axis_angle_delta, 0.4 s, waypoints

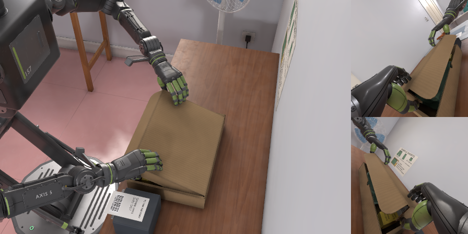R 490 -153 114, 37 38 -85, 60 60 53, 56, tips 15 11 124, 21 82 125, 4 82 125, -13 83 122, -27 85 109. L 493 153 113, 38 -37 -85, -60 60 -53, 56, tips 15 -12 124, 21 -83 125, 4 -82 125, -12 -83 122, -28 -85 109. Base. Camera 734 -757 1041, -17 66 -73, 97 25 0

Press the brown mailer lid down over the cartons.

right position: -0.1 0.0 -1.0; rotation: 0.76 -0.65 0.00 1.8; gripper: 5.3; thumb: 0.1 0.3 0.1; index: 0.0 0.0 0.0; middle: 0.0 0.0 0.0; ring: 0.0 0.0 0.0; little: -0.1 0.0 0.0
left position: 0.0 0.1 -1.1; rotation: -0.52 -0.85 0.00 1.4; gripper: 5.2; thumb: 0.1 -0.2 0.0; index: 0.0 0.2 0.0; middle: 0.0 0.0 0.0; ring: 0.0 0.0 0.0; little: 0.0 0.0 0.0
base: 0.0 0.0 0.0
